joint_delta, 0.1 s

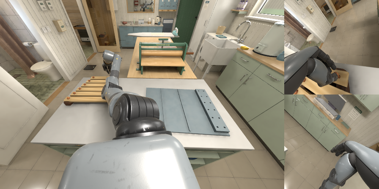R joints 80 53 -44 95 -116 94 -129, 586 -68 337, 0 0 -100, 100 0 0, 96, tips 17 -13 122, 29 106 123, 6 107 125, -18 107 121. L joints -31 51 80 52 15 -71 41, -146 893 104, 1 0 -100, 57 -82 1, 9, tips 17 -33 123, 25 -58 125, 6 -58 125, -13 -40 66. Torso joints 707. Base. Head 83 45. Camera 60 81 585, 8 71 -70, 99 -12 0

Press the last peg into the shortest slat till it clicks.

Rt500500500i500500500 L500499500501499500500493t499497501i499506500m500505500r500500500 B500500500
